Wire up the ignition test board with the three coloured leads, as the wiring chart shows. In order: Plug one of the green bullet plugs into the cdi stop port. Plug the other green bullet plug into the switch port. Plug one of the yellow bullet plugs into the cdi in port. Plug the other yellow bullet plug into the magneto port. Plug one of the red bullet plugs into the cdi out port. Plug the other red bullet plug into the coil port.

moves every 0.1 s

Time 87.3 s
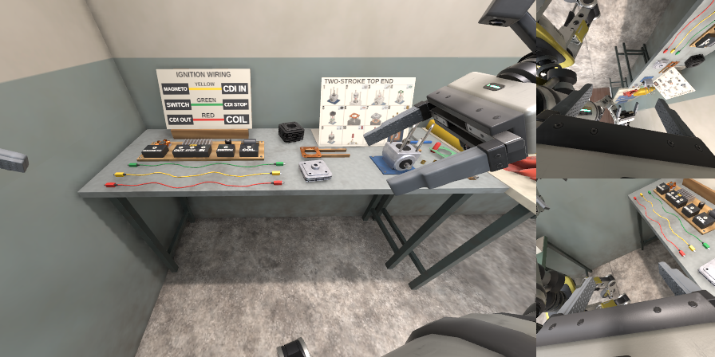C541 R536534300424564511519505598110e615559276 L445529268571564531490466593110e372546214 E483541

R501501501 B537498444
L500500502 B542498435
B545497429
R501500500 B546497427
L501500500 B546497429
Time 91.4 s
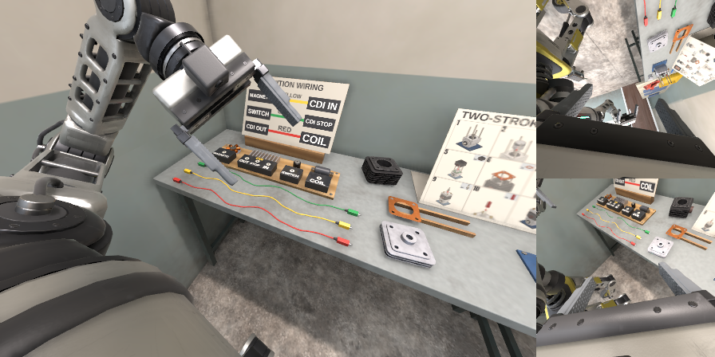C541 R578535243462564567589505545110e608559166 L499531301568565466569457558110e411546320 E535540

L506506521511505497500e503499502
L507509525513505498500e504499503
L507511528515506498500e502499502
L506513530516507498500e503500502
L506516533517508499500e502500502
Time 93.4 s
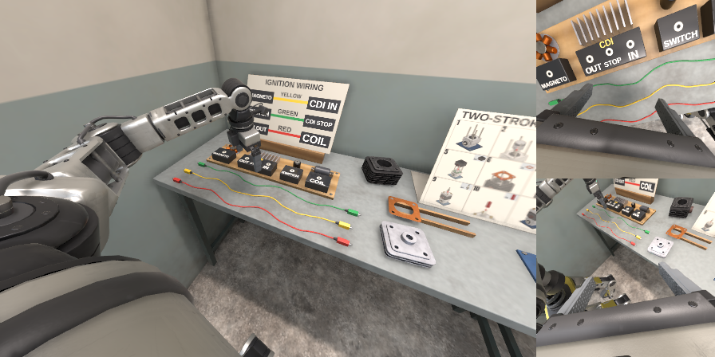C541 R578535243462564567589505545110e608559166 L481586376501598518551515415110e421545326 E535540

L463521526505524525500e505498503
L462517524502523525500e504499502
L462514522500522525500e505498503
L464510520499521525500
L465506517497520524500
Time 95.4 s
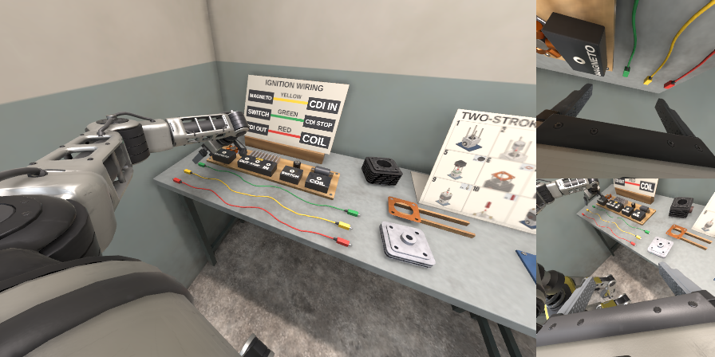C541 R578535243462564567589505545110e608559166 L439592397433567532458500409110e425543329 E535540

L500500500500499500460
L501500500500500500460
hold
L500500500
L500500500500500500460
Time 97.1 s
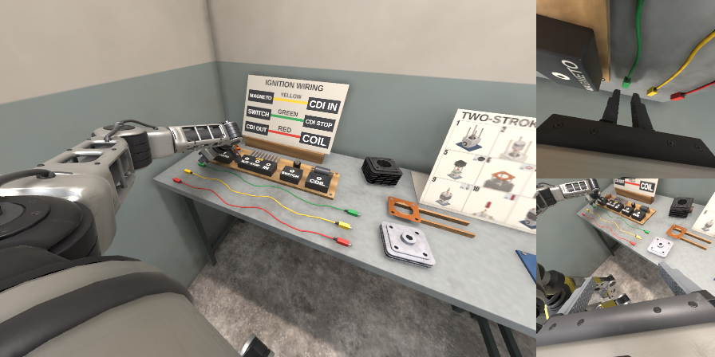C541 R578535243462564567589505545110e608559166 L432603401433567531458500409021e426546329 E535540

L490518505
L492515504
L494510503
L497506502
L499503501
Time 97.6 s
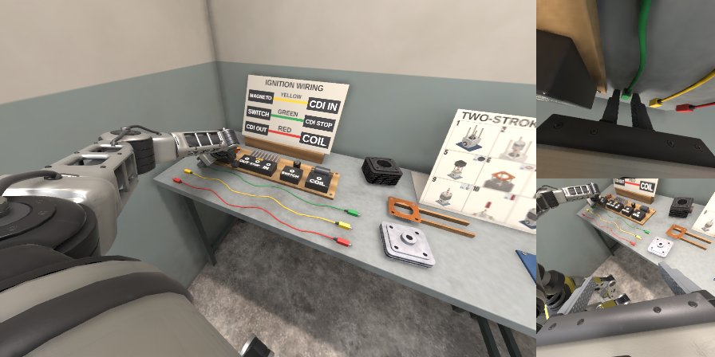C541 R578535243462564567589505545110e608559166 L429609402433567532457500410021e427549329 E535540

hold
hold
L500500500500500500480
hold
hold
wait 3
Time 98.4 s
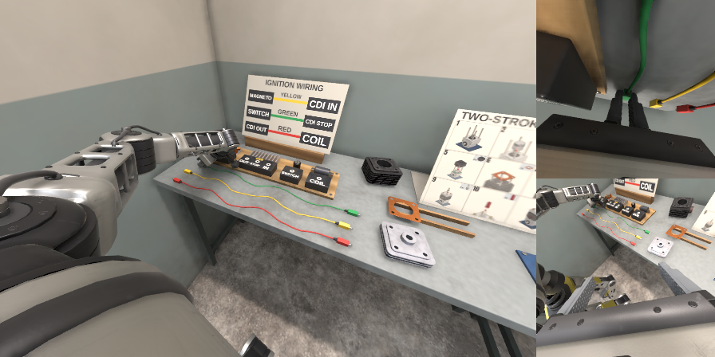C541 R578535243462564567589505545110e608559166 L429609403433567532457500410012e427549329 E535540

L504487498
L509474497501500499500
L515466495509497495500
L520466493517494490500
L521469492524491483500
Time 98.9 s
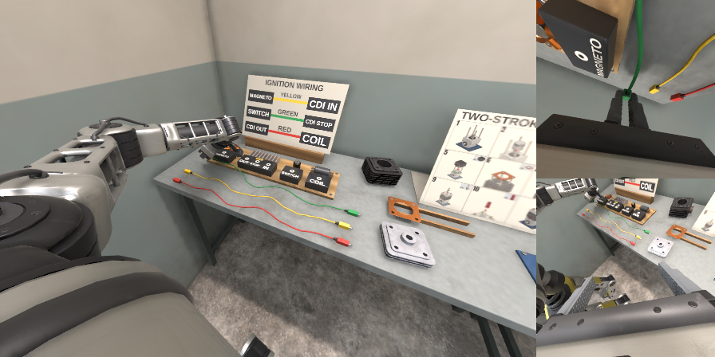C541 R578535243462564567589505545110e608559166 L435596400437568538461515409012e422544327 E535540

L520474493527489478500
L521478494527488474500e477490488
L523481494525488471500e480489489
L526485494522487468500
L528487495519487467500
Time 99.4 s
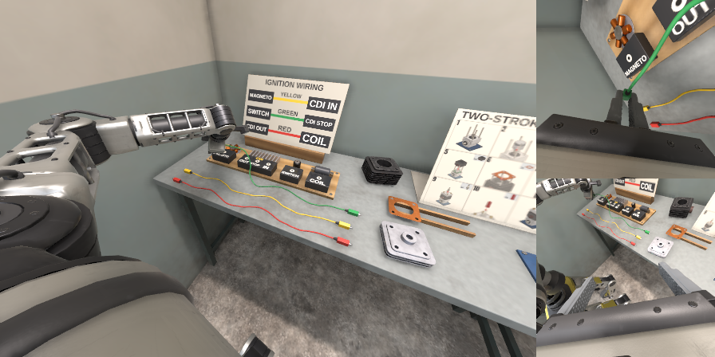C541 R578535243462564567589506545110e608559166 L447584397461570560502566425012e411539321 E535540

L529491495516487466500
L530494495513487464500
L531496495509486463500
L532498496505486462500
L532499496502486462500
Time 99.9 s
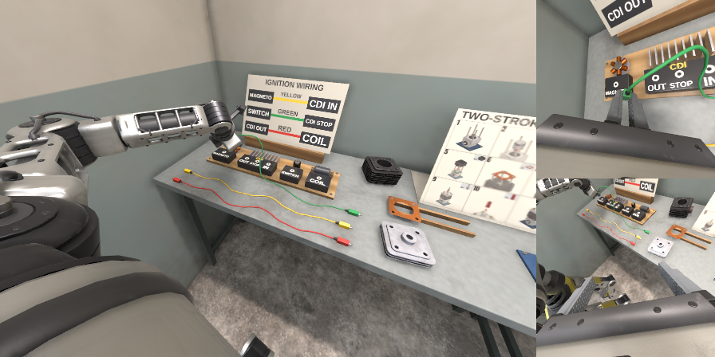C541 R578535243462564567589505545110e608559166 L465581394495573569568553449012e407539318 E535540

L532499496499486462500
L534500495495486464500
L536503496492487467500
L536512500493491477500
L532520504496495487500
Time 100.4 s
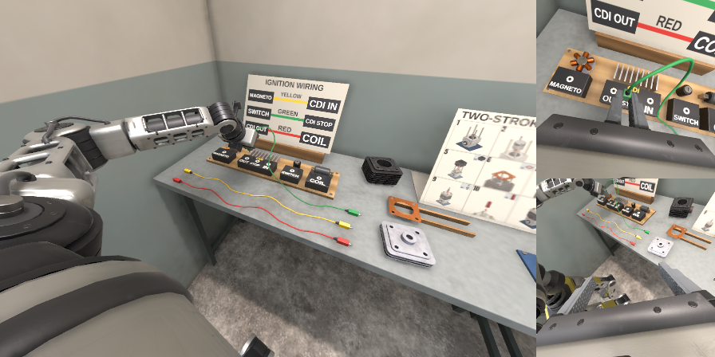C541 R578535243462564567589505545110e608559166 L484584393522574563594502465012e409542320 E535540

L522522505
L511520506500499499500
L504514505
L501509502
L500504501
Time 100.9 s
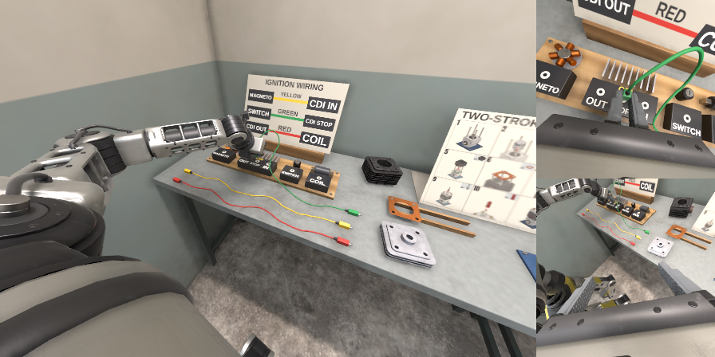C541 R578535243462564567589505545110e608559166 L488592395522574563594500467012e415547322 E535540

hold
L500500500
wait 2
L500502500
L500504500501500500500
L500507499
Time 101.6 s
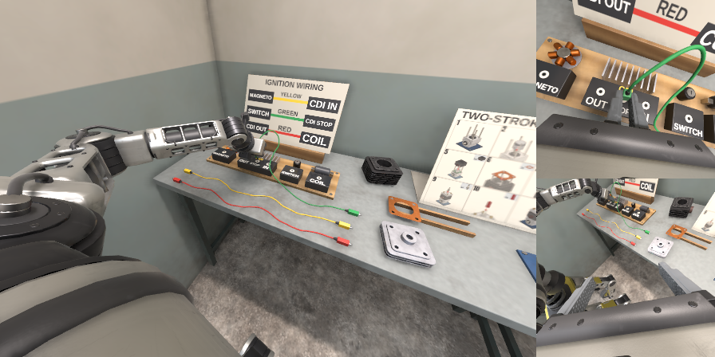C541 R578535243462564567589505545110e608559166 L488593395522574564594500467012e415547322 E535540

L500508499
L500510500e500500500
L500511501e502501501
L500515500e501502500
L500518500
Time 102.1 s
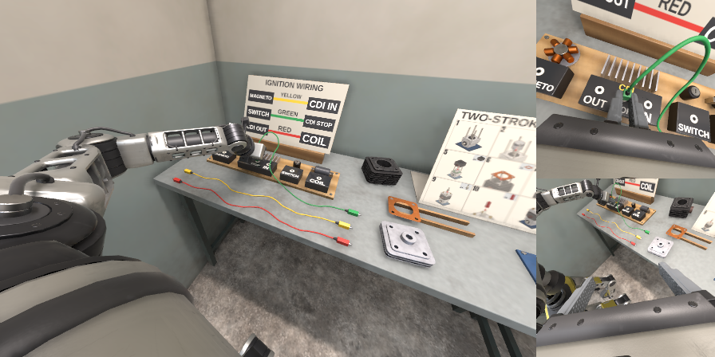C541 R578535243462564567589505545110e608559167 L489596396523572565594500467012e415548323 E535540

L500517500
L500512500
L500505500
L500499500
L500498499
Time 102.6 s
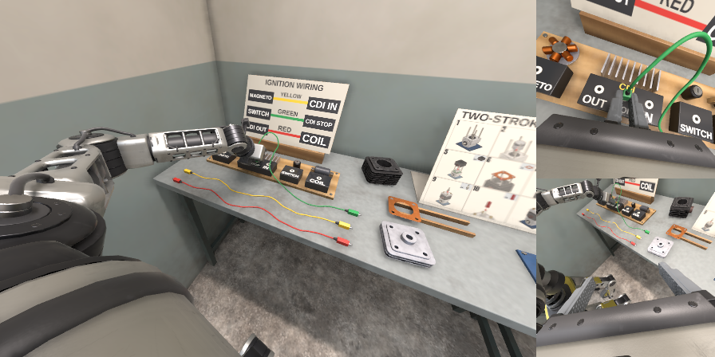C541 R578535243462564567589505545110e608559166 L488597395522573564594500467012e415547322 E535540

L500497499
hold
hold
L500499500
hold
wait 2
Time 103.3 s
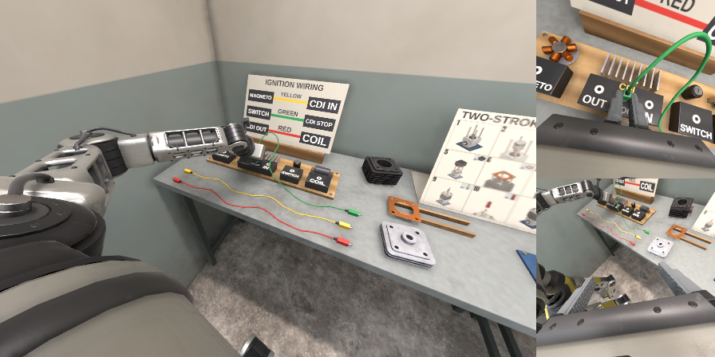C541 R578535243462564567589505545110e608559166 L489597395522574564594500467012e415548322 E535540

L500500499500500500518
hold
hold
L499500500
L498498496
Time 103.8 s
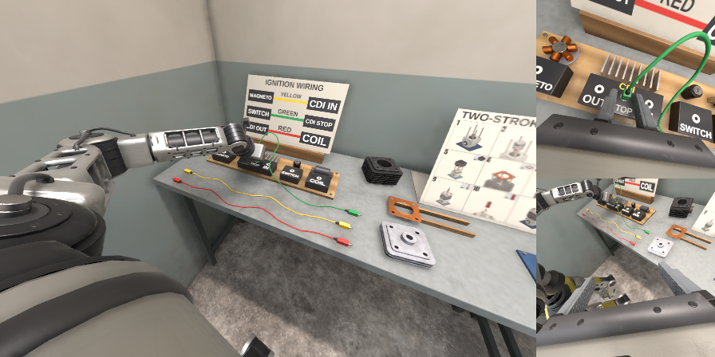C541 R578535243462564567589505545110e608559166 L488597395522574564594500467030e415547322 E535540

L495491486
L493482475500500499500
L492472466
L496464463498499495500
L505460466494496486500
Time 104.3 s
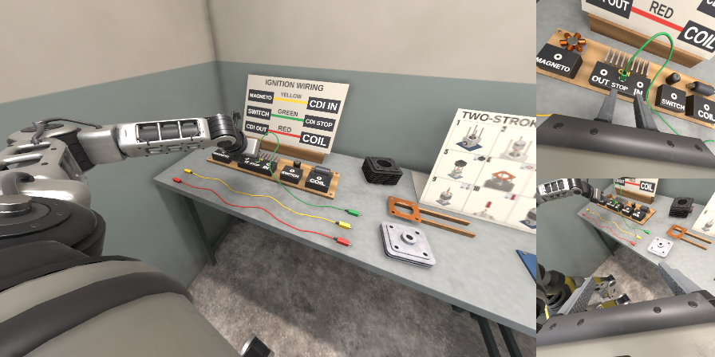C541 R578535243462564567589506545110e608559166 L486583379526573563595494468030e406541317 E535540

L515463471490493478500
L527473475485490472500
L535484478480489470500
L540494480476490470500
L542500482473490473500
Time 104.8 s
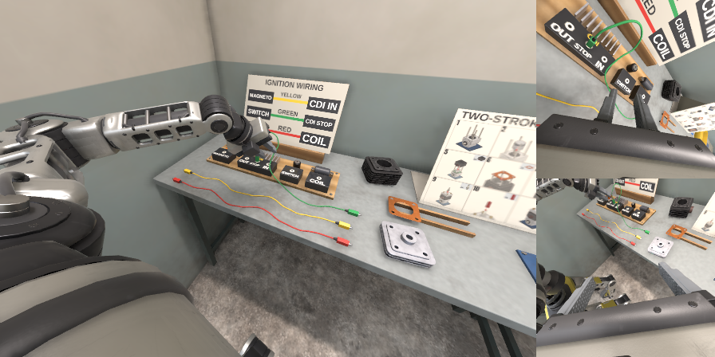C541 R578535243462564567589506545110e608559166 L500573368550572548584446493030e405539316 E535540

L542502483471490476500
L542502483469490479500e521513514
L541503483467491483500e525514515
L541503484465491486500e530515516
L540506484463491490500e532516515
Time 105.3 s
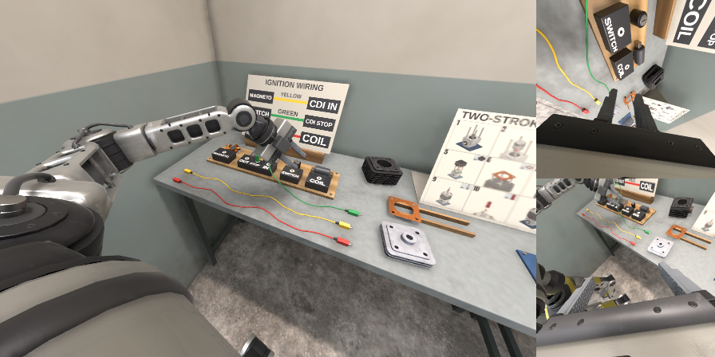C541 R578535243462564567589505545110e608559166 L523575359570569516557432546030e417547324 E535540

L539510483463492494500
L537514483463492498500
L535520483463492502500
L533526482464493506500
L531530482469495507500
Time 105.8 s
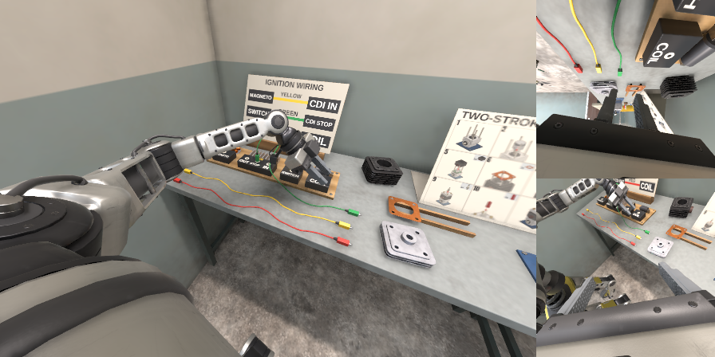C541 R578535243462564567589505545110e608559166 L544585348570567476544486589030e438556330 E535540

L529531484480496505500
L525530486490498503500
L519524488497499502500
L514517492
L509512495
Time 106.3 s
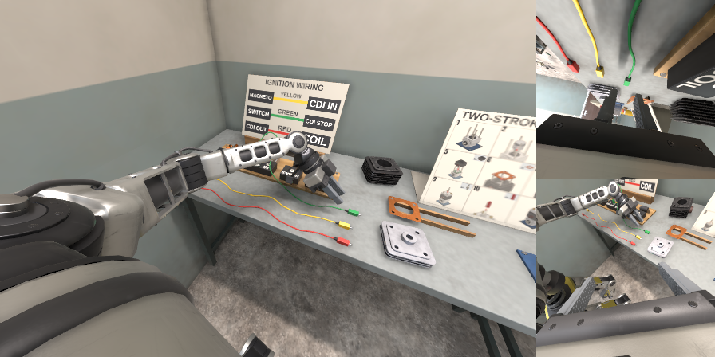C541 R578535243462564567589505545110e608559166 L555598342568566468542501591030e452563329 E535540

L505507497
hold
L501500500
hold
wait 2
L507504498500500500490
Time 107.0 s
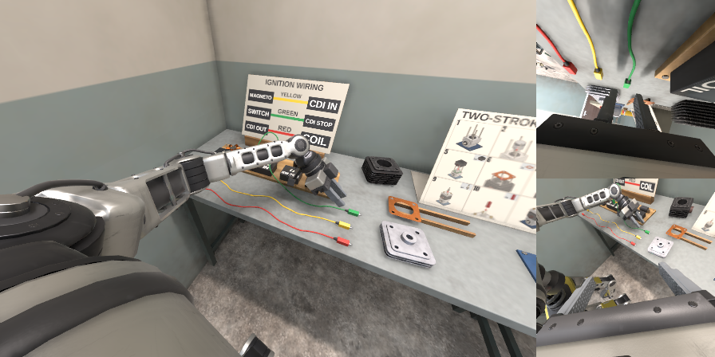C541 R578535243462564567589505545110e608559166 L556599342568566468542500591030e453564329 E535540

L514508495
L517512493
L517514494e515503498
L514514495
L510512496
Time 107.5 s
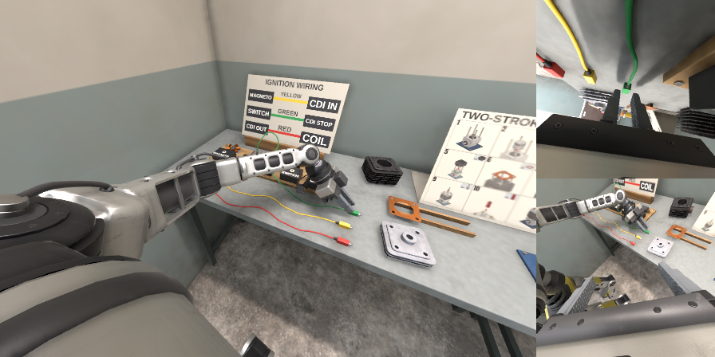C541 R578535243462564567589505545110e608559166 L564605339568566468542500591020e460565328 E535540

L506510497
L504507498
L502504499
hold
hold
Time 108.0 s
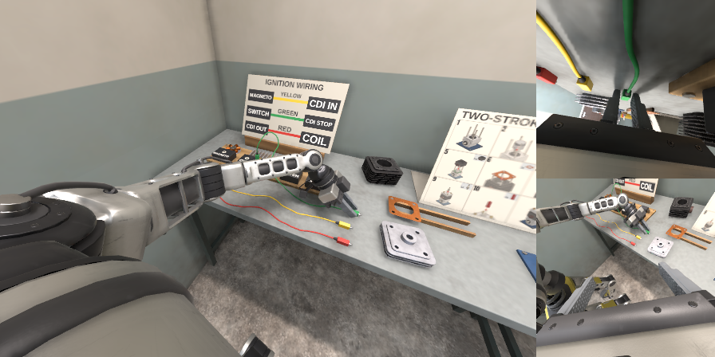C541 R578535243462564567589505545110e608559166 L566608338568566468542500591020e462567327 E535540

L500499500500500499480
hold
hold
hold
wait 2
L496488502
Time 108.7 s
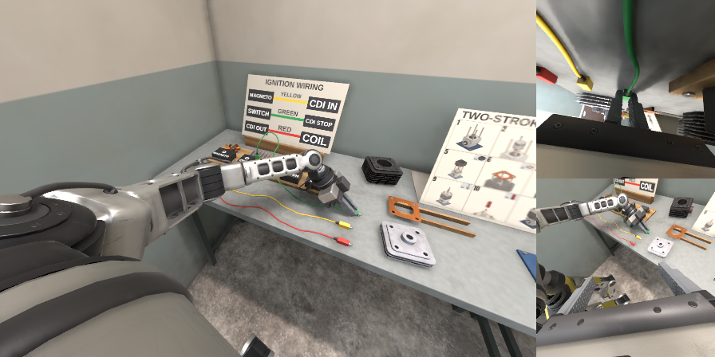C541 R578535243462564567589505545110e608559166 L566608338569565468542500591012e462567327 E535540

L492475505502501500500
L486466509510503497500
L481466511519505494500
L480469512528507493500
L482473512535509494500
